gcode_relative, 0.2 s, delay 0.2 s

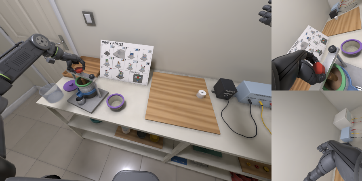R 518 -312 1444, 96 29 0, 28 -90 -33, 81, tips 13 -10 103, 18 89 104, 3 90 105, -11 90 102, -24 88 86. L 613 364 1105, 0 0 -100, -67 74 0, 35, tips 18 -17 104, 20 -65 105, 4 -66 105, -8 -35 47, -18 -35 43. Base. Camera 131 4 1493, 66 4 -75, 5 -100 0

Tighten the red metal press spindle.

T2 G91 G1 X-0.6 Y-0.1 Z-0.1 A0.0 B0.0 C-0.5 S19.9
T2 M100 (thumb) -1.3 -0.3 -0.1
T2 M100 (index) 0.6 -1.5 0.5
T2 M100 (middle) 0.2 1.4 -0.1
